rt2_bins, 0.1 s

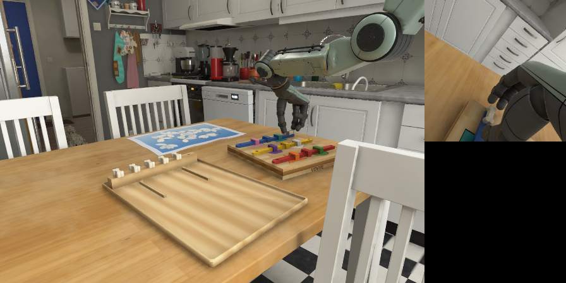R 474 -424 71, -2 -1 -100, -63 -77 2, 39, tips 18 26 149, 31 84 150, 8 84 150, -14 52 67. Camera 376 633 321, 34 -90 -28, -94 -35 -2

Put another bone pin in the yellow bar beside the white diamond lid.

0 139 140 132 128 128 143 170 129 129 128 128 128 128 128 128 128 128 126 132
